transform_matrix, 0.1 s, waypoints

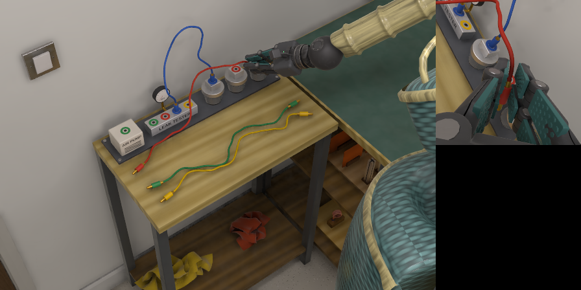R 804 78 159, 62 59 -52, 79 -48 39, 12. Camera -449 558 1389, 62 -18 -76, -31 -95 -2
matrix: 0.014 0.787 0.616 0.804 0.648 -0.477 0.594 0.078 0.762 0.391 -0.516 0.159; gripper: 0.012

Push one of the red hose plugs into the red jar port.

matrix: 0.035 0.719 0.694 0.806 0.542 -0.597 0.591 0.087 0.840 0.356 -0.410 0.165; gripper: 0.000
